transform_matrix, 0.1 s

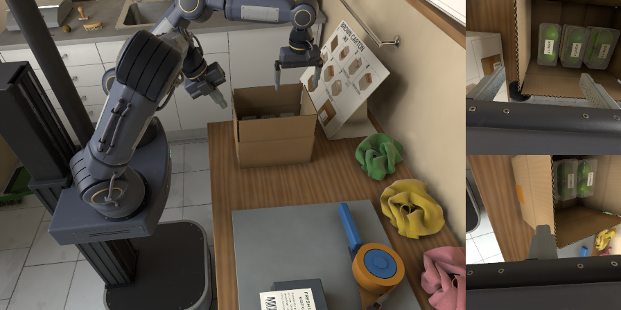R 372 61 1093, 47 -1 -88, 88 -1 47, 0. L 611 115 1101, 0 0 -100, -100 2 0, 110. Base. Camera 351 -725 1657, 4 71 -71, 99 -10 -5
right matrix: 0.013 0.883 0.469 0.372 1.000 -0.011 -0.008 0.061 -0.002 0.469 -0.883 1.093; gripper: 0.000
left matrix: -0.023 -1.000 0.000 0.611 -1.000 0.023 0.001 0.115 -0.001 0.000 -1.000 1.101; gripper: 0.110
base: 0.000 0.000 0.000

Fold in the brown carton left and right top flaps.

right matrix: 0.016 0.868 0.497 0.369 1.000 -0.014 -0.007 0.060 0.001 0.497 -0.868 1.088
left matrix: -0.024 -1.000 0.000 0.612 -1.000 0.024 -0.001 0.115 0.001 0.000 -1.000 1.100
